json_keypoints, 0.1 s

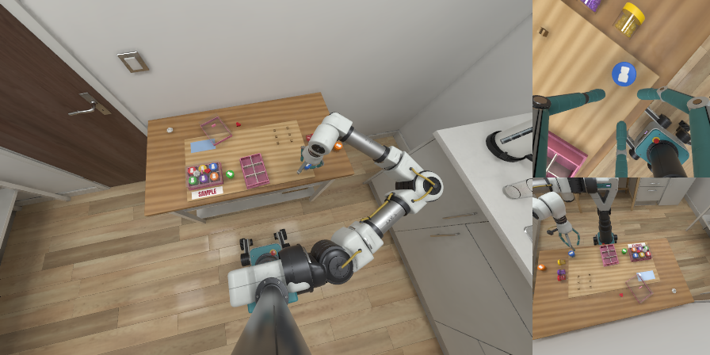R 465 -279 100, 13 -2 -99, -99 -11 -13, 51, tips 0 -32 200, 28 16 200, -28 16 200. Base. Camera 146 -21 896, 35 -7 -93, -21 -98 0
{"arm": {"points": [449.1, -276.1, 219.1, 500.4, -274.9, 104.9, 430.0, -282.7, 95.6], "thumb": [0.0, -32.2, 199.7], "index": [27.8, 16.1, 199.8], "middle": [-27.6, 16.3, 200.0]}, "base": [0.0, 0.0, 0.000]}

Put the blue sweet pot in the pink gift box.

{"arm": {"points": [448.9, -285.3, 220.3, 500.0, -285.7, 105.9, 429.5, -293.5, 96.8], "index": [27.9, 16.1, 199.7], "middle": [-27.6, 16.4, 200.0]}, "base": [0.1, 0.0, 0.000]}
